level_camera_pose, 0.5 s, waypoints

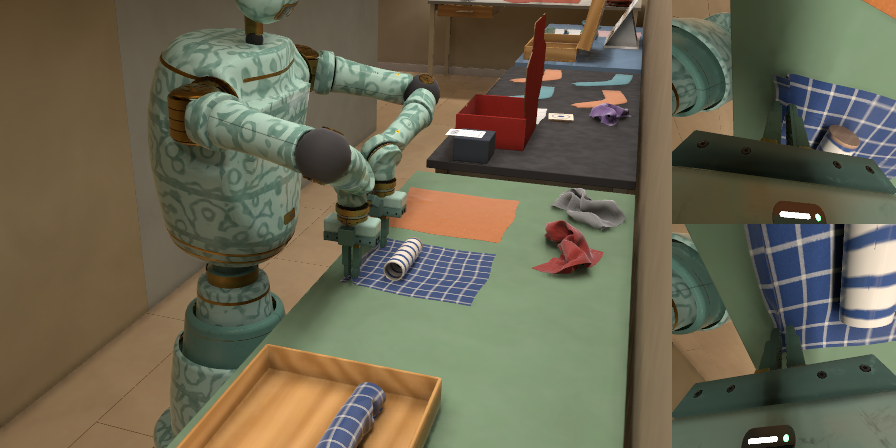R 31 698 1454, -1 100 1, 94 1 -35, 8. L 98 698 1613, 0 100 0, 93 0 -37, 8. Base. Camera 1512, 0 38 93, 100 0 0
R508675613499600501594501465008 L524675653500600500593500463008 B500500500

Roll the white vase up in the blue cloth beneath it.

R509675613500600501594501465005 L526675653500600500593500463005
